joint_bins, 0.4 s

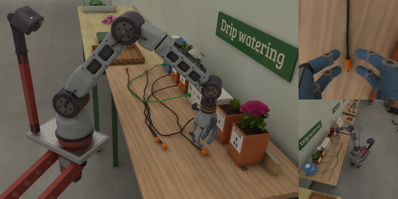R joints 72 32 95 2 55 -46, 493 -546 53, 2 4 -100, 89 -45 0, 28, tips 18 -22 146, 18 22 146, -18 22 147, -18 -22 147. Torso joints 329. Base. Camera -491 -859 777, 76 45 -47, 52 -85 4

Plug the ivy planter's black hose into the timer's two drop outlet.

128 129 128 128 128 127 57 128 128 128 128 128 128 128 128 128 128 128 128 128 128 128 128
